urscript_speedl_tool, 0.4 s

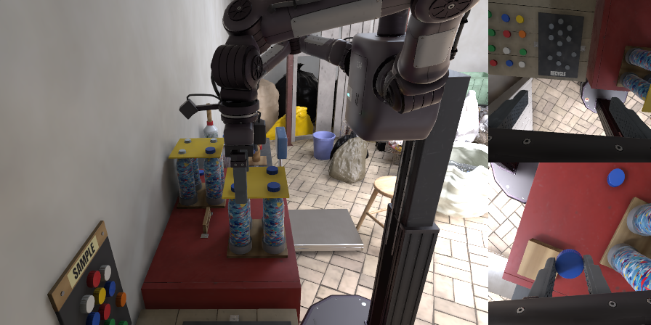R 6 523 1216, 4 100 -9, -90 0 -44, 36. L -14 294 537, 0 100 0, 3 0 100, 110. Base. Camera 1602, -2 43 90, 100 4 0

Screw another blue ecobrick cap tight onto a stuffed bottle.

speedl(in_tool([-0.006, 0.081, -0.125, 0.21, 0.01, -2.16]), a=5) # right
rq_move(204) # right
speedl(in_tool([0.001, 0.000, 0.000, 0.00, 0.00, 0.00]), a=5) # left
rq_move(0) # left
set_base([0.000, 0.000, 0.000])
